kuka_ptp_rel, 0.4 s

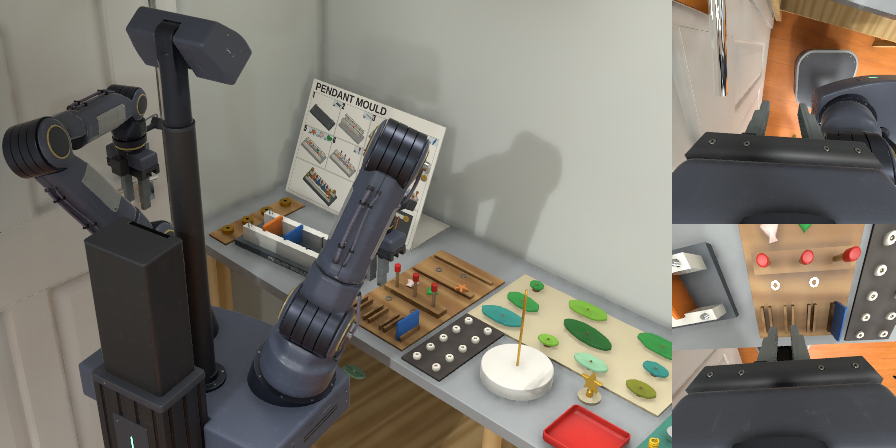R joints -11 19 7 119 -27 51 47, 368 -143 91, 1 1 -100, -18 -98 -1, 18. L joints 15 -32 -4 125 -21 81 -22, 183 341 214, 0 0 -100, -9 -100 0, 41. Torso joints 475. Camera -1077 -991 1236, 71 47 -52, 55 -84 0

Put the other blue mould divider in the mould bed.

R: PTP_REL {A1 9.86, A2 -8.29, A3 -4.94, A4 6.07, A5 0.24, A6 -2.83, A7 -13.28}
